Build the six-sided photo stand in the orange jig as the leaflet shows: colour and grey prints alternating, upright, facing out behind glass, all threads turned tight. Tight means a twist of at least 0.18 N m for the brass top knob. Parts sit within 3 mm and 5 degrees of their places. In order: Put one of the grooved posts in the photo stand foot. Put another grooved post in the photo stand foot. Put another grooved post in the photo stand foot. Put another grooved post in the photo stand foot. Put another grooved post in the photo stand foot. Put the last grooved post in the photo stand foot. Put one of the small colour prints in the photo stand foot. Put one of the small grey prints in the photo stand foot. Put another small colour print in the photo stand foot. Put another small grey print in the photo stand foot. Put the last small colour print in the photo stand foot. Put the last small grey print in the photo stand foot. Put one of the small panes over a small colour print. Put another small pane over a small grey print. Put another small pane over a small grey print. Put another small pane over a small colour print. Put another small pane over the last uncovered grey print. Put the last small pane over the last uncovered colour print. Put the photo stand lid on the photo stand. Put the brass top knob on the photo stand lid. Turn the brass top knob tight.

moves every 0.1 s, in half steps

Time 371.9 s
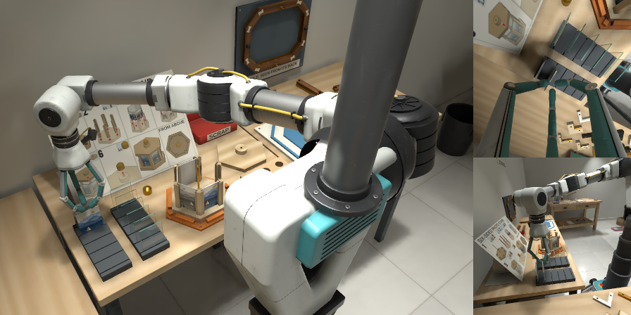C540 R407703442502600498559497420014t500487700i511507699m489507699e495620442

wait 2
R502514498
R502528496
R502540496
R500538496t500503500i499499501m501499501
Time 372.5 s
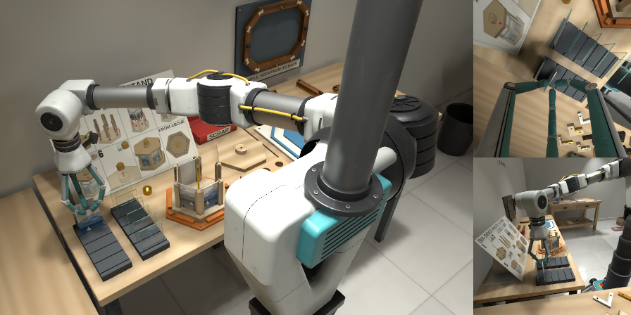C540 R407705442502600498559497420014t500487700i511507699m489507699e495621441

R500528498t500506500i497497501m503498501
R502516498i496497500m504497500
Rt500506500i495497500m505497500
Rt500501500i495497500m505497500
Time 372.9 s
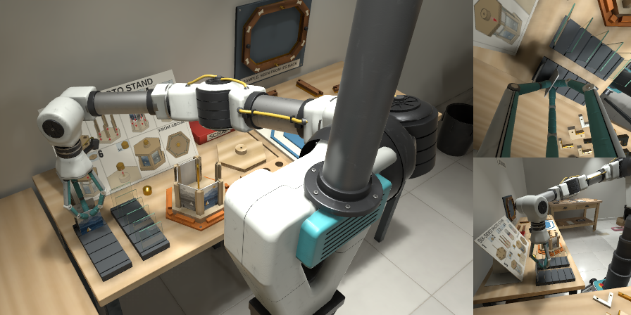C540 R407710441502600498559497420005t500492700i508505700m492505700e494623440

Ri495497500m500499500
Rt500506498i495496498m504496498
Rt500513495i490493494m511493494
Rt500519492i483489490m519488490
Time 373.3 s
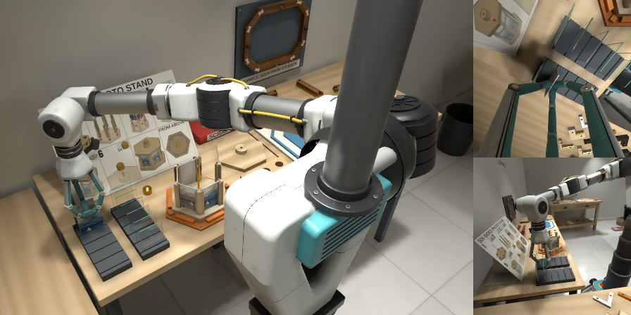C540 R407710442502600498559497420001t500493700i505504700m494504700e494623440

R500482498502498500500i482487490m520487490
R500452498502494500500t500517493
R504412502500478502500
R512376507498456502500
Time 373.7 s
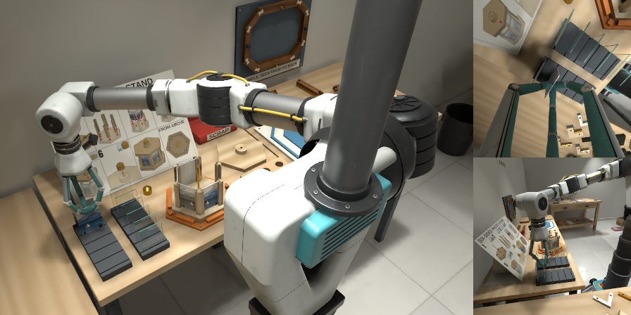C540 R407707442502600498561498421000t500495699i504504699m496504699e495621442

R535360522498434502500
R566364541496420502500
R597388562496410502500
R622416577494404502500
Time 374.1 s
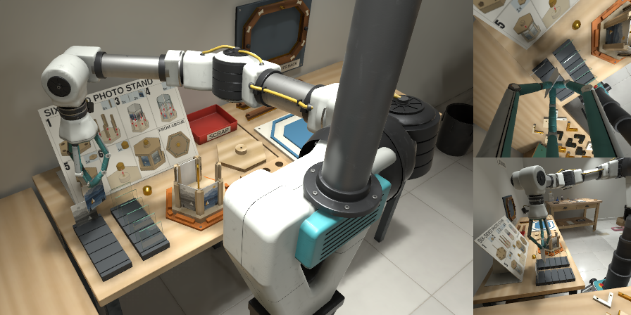C540 R415684447501600498587498451000t500495699i504504699m496504699e504611453

R636440586494400502500i483486491m518486491
R642456590494398500500
R644462590494396500500
R644466590494394498500
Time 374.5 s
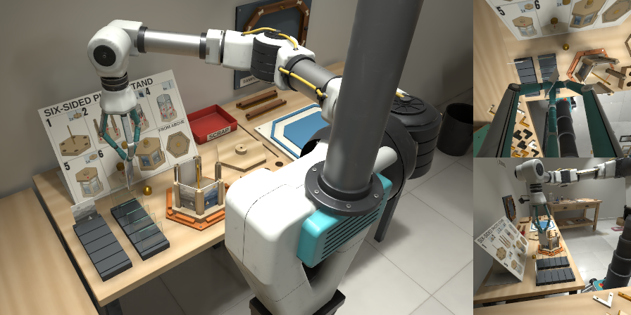C540 R437676462501600495600499504000t500495699i504504699m496504699e525608467

R644466590494394498500
R644466590494396496500
R642468590496398496500i483485491m517486491
R644474590496402496500
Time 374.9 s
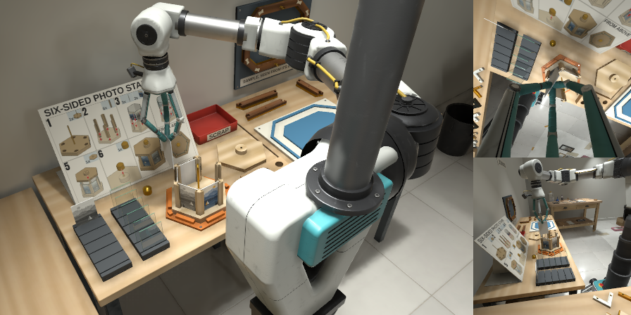C540 R460671476505600494582499557000t500495699i504504699m496504699e545605473

R632492580496412496500
R611520567496424496500
R578544546498442496500
R543556524500460496500
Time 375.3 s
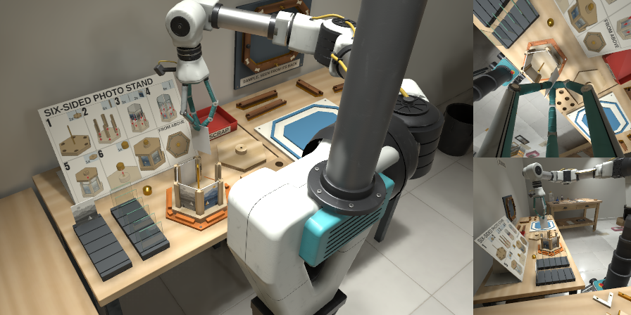C540 R479672488509599495550500587000t500495699i504503699m495504699e560604475

R518548509500476496500
R504530500
Ri484484491m517485491
hold
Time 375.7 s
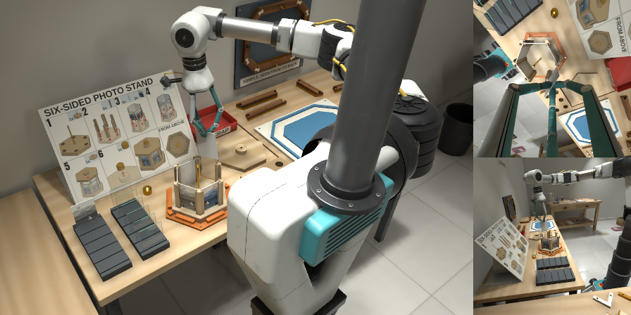C540 R482679490511599496540500591000t500495699i504503699m495503699e561606475

hold
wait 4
R500500496
R498504496
R498508496
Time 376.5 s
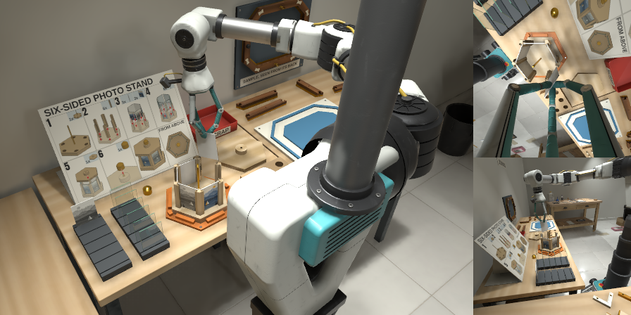C540 R482679490511599496540500592000t500494699i504503699m496503699e561606475

R498510496
R496510498
R494508500
R492508500i485484490m516485491
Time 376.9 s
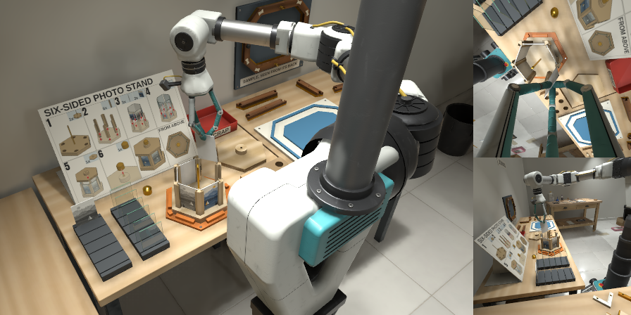C540 R482681490511599496540500592000t500494699i504503699m496503699e561607475

R494508500
R496510498
R500510498
R500508496
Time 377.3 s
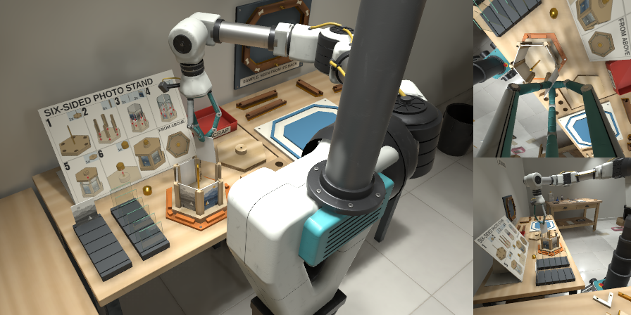C540 R481683490511599496540500592000t500494699i504502699m495503699e560608474

hold
hold
hold
Ri486485491m515485491
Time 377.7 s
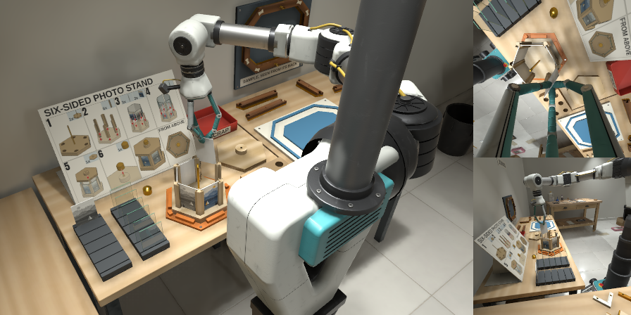C540 R481684490511599496540499592000t500494699i504503699m495503699e560608474

hold
hold
R508508494504500508500
R514520491507500514500
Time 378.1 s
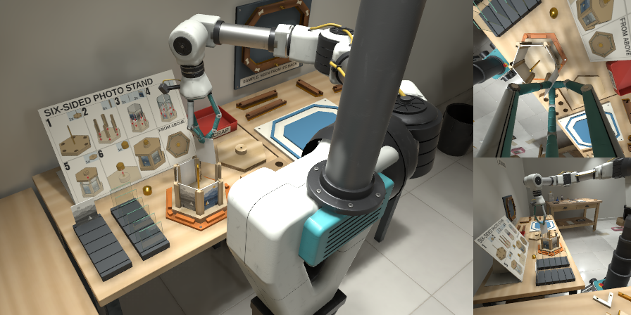C540 R481684490510599496540499592000t500494699i504502699m495502699e560609474

R520540489509500516500
R520556489507500516500
R512574491505500512500
R506584494
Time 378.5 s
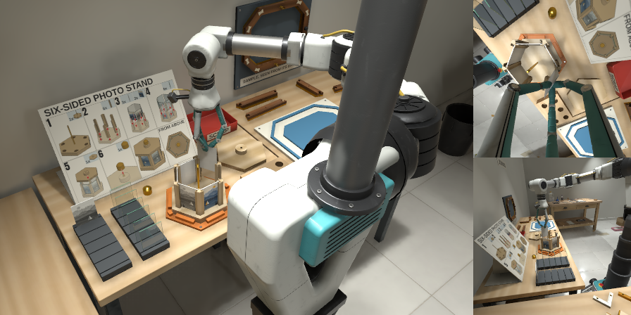C540 R483692489502600500540499591000t500494699i504502699m495502699e569612474

R502578496i487484492
R500564496
R500540496
hold
